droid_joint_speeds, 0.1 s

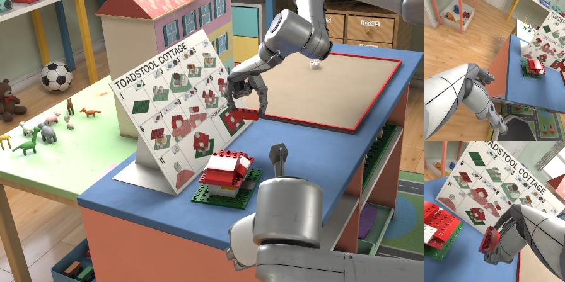R joints 78 71 -82 135 52 -90 113, 588 -255 133, 0 0 -100, 87 -50 0, 40, tips 12 10 134, 16 83 135, 7 48 68, -11 47 60. L joints 51 69 -41 75 -62 81 -157, 604 299 176, -53 -62 -57, -83 25 50, 104, tips 9 10 133, 25 -112 135, 6 -113 135, -11 -113 131. Torso joints 596. Base. Camera 719 974 716, -3 -88 -48, -100 7 -7

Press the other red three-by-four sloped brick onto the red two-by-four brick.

[0.33, -0.62, -0.08, -0.45, 0.19, -0.01, 0.00, 0.77, 0.000, 0.000, 0.000, 0.000, 0.000, 0.000, 0.000, 0.000, 0.000, 0.000, 0.000, 0.000, 0.06, 0.02, 0.00, 0.00, 0.01, 0.04, 0.04, 0.00, 0.000, 0.000, 0.000, 0.000, 0.000, 0.000, 0.000, 0.000, 0.000, 0.000, 0.000, 0.000, -0.035, 0.000, 0.000, 0.00]
